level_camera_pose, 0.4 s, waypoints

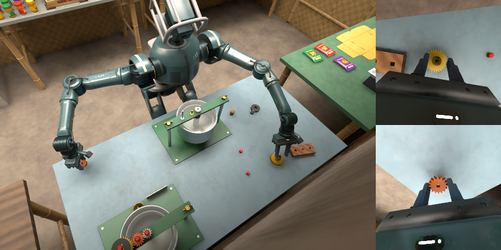R -488 1009 413, 0 100 0, 9 0 -100, 43. L 544 992 477, 7 87 -50, -99 0 -15, 44. Base. Camera 1061, 4 84 55, 100 -5 0
R378752353500600500509500400043 L636748369507587450401500485044 B500500500

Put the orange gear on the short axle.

R397734361500600500510500400033
